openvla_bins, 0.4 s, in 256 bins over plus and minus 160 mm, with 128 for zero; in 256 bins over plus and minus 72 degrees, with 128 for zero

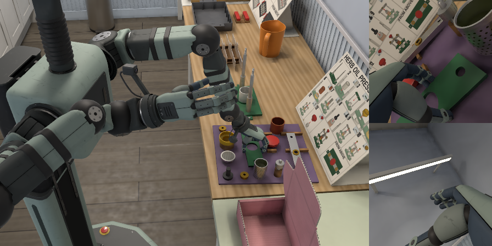R 59 -71 734, 87 -40 29, 40 21 -89, 81, tips 13 -10 103, 18 89 104, 3 90 105, -11 90 102. L 251 98 1430, 1 76 65, -100 5 -4, 52, tips 13 -6 105, 20 -70 105, 5 -71 105, -8 -34 51. Base. Camera 1032, -1 -76 -65

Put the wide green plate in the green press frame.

128 128 128 128 128 128 255 128 128 128 128 128 128 128 128 128 128 128 128 122 93 116 128 128 128 119 128 128 128 128 128 128 128 128 128 128 127 125 128 128 128
